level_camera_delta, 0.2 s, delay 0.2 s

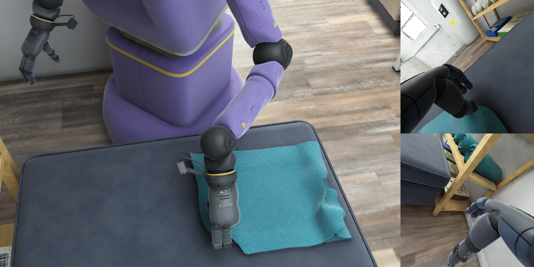R -442 824 922, 0 100 0, -57 0 -82, 83, tips 17 -11 104, 26 92 107, 7 92 107. L 41 849 425, 2 99 -13, -17 14 98, 26, tips 17 -20 105, 26 -61 107, 7 -61 107. Camera 1341, 0 77 64, 100 0 0

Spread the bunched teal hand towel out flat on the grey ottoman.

R500500500 L500525495500500500501t499500500i500501500m500500500
